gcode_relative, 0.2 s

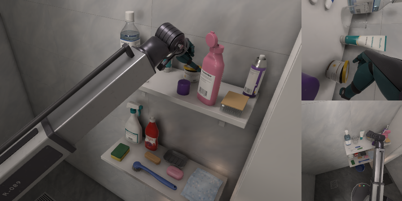R 434 -750 1419, 4 -76 -64, 100 5 -1, 55, tips 15 -3 122, 15 98 120, 7 36 86, -9 32 78, -19 32 70. Camera -284 -421 1753, 81 -19 -55, -21 -98 4

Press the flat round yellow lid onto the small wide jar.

G91 G1 X0.4 Y-1.0 Z-2.1 A0.0 B3.3 C0.8 S55.2
